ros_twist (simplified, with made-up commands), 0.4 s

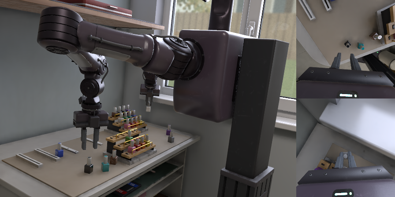R 648 -375 150, 29 -35 -89, -77 -64 0, 13. L 345 278 117, 0 0 -100, -35 -94 0, 29. Base. Camera -401 857 470, 64 -75 -18, -74 -66 9

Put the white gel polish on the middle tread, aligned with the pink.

right_twist: {linear: {x: -0.093, y: 0.160, z: 0.047}, angular: {x: 0.06, y: 0.07, z: 0.39}}
right_gripper: {position: 0.009}
left_twist: {linear: {x: 0.000, y: 0.000, z: 0.000}, angular: {x: 0.00, y: 0.00, z: 0.00}}
left_gripper: {position: 0.029}
cmd_vel: {linear: {x: 0.000, y: 0.000}, angular: {z: 0.000}}
